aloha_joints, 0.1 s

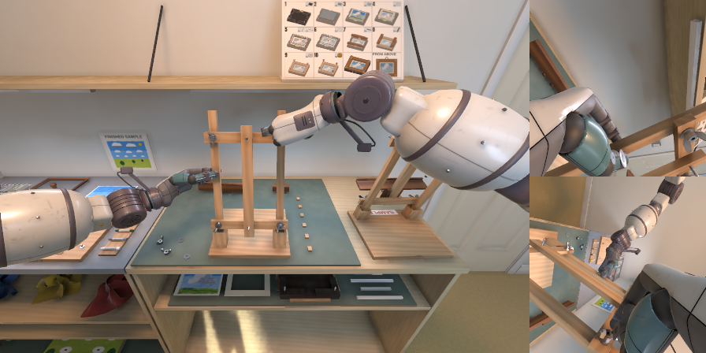R joints 104 47 -61 111 86 -47 -77, 781 -34 1247, 86 28 -42, -36 92 -14, 0, tips 29 54 100, 26 61 154, 9 55 93. L joints 110 61 -105 100 -127 -21 -42, 796 159 1120, 6 -98 20, -96 0 27, 1, tips 22 -44 153, 24 -74 154, 9 -56 78. Torso joints 461. Base. Head 0 30. Camera 217 0 1444, 87 0 -50, 0 -100 0
[1.926, 1.069, -1.839, 1.754, -2.208, -0.374, -0.727, 0.01, 0.022, -0.044, 0.153, 0.024, -0.074, 0.154, 0.009, -0.056, 0.078, 1.809, 0.819, -1.065, 1.930, 1.505, -0.816, -1.352, 0.00, 0.029, 0.054, 0.100, 0.026, 0.061, 0.154, 0.009, 0.055, 0.093, 0.461, 0.000, 0.000, 0.000, 0.001, 0.525]

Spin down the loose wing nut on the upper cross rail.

[1.922, 1.069, -1.834, 1.755, -2.205, -0.373, -0.734, 0.00, 0.022, -0.065, 0.146, 0.028, -0.050, 0.146, 0.009, -0.056, 0.078, 1.821, 0.823, -1.049, 1.914, 1.536, -0.833, -1.374, 0.00, 0.029, 0.055, 0.099, 0.026, 0.060, 0.154, 0.009, 0.054, 0.093, 0.461, 0.000, 0.000, 0.000, 0.001, 0.525]
